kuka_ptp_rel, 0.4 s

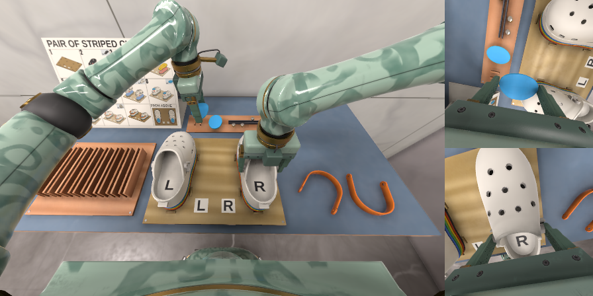R joints 123 30 -113 128 124 -83 116, 368 -103 96, -6 0 -100, 0 -100 0, 96. L joints 89 19 -63 85 127 -134 21, 552 72 141, 0 -10 -99, -100 1 0, 78. Torso joints 243. Base. Head 0 55. Camera 180 0 457, 57 0 -82, 0 -100 0

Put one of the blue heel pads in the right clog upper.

R: PTP_REL {A1 -0.41, A2 -0.23, A3 -0.20, A4 0.47, A5 -1.20, A6 0.36, A7 0.39}
R: GRIP(89.6)
L: PTP_REL {A1 0.02, A2 0.02, A3 -0.02, A4 0.10, A5 0.03, A6 0.00, A7 0.08}
L: GRIP(78.3)
